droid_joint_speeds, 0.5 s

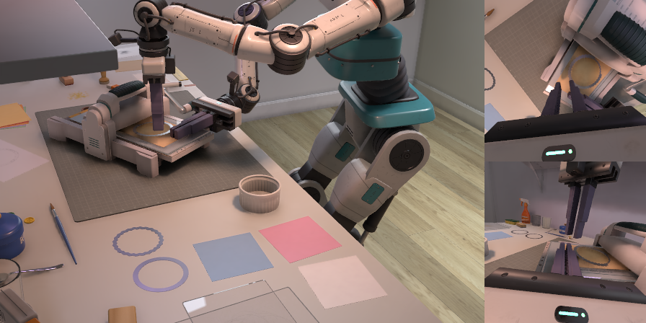R joints 59 -9 -111 62 -48 -46 -54, 553 259 76, 74 67 -3, 67 -74 0, 4. L joints 72 28 -54 59 62 -104 19, 596 274 111, -1 0 -100, -7 -100 0, 22. Torso joints 309. Camera 608 1584 698, -14 -87 -47, -99 15 1

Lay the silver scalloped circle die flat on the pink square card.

[0.00, 0.00, 0.00, 0.00, 0.00, 0.00, 0.00, 0.95, 0.07, -0.15, -0.03, -0.23, -0.04, 0.05, -0.06, 0.83, 0.000]
